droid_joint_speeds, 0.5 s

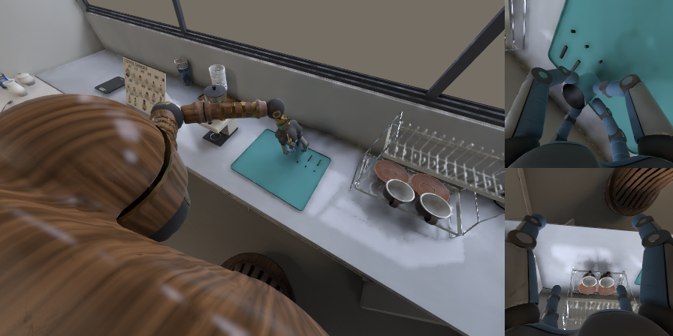R joints 102 98 -61 134 116 -105 -15, 365 -470 1302, 0 0 -100, 61 79 0, 195, tips 0 -110 179, 109 0 179, 0 109 179, -109 0 179. L joints 60 72 -98 107 71 -58 43, 727 201 967, 32 -38 -87, -94 1 -35, 46, tips 0 24 174, 45 7 177, -7 -41 177, -22 0 172. Torso joints 406. Base. Camera 95 40 1640, 47 33 -82, 57 -82 0

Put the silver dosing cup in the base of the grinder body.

[0.00, 0.00, 0.00, 0.00, 0.00, 0.00, 0.00, 0.00, 0.000, 0.000, 0.000, 0.000, 0.000, 0.000, 0.000, 0.000, 0.000, 0.000, 0.000, 0.000, 0.32, 0.03, -0.13, 0.46, -0.12, -0.04, 0.17, 0.84, 0.000, 0.000, 0.000, 0.000, 0.000, 0.000, 0.000, 0.000, 0.000, 0.000, 0.000, 0.000, -0.001, 0.000, 0.000, 0.000]
